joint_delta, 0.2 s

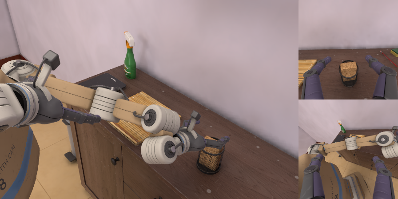R joints 123 29 -51 113 -64 27 -119, 278 9 411, 9 84 -53, 88 -32 -36, 126, tips 0 -74 146, 0 74 147. L joints 83 -9 -52 46 -71 -112 -125, 626 200 184, 65 69 -31, 73 -68 0, 89, tips 0 53 146, 0 -53 147. Torso joints 377. Camera 461 -429 729, -3 82 -57, 100 5 2

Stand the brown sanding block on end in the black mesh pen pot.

R500500500500500500500500 L477516498594637458353501t500500500i500499500
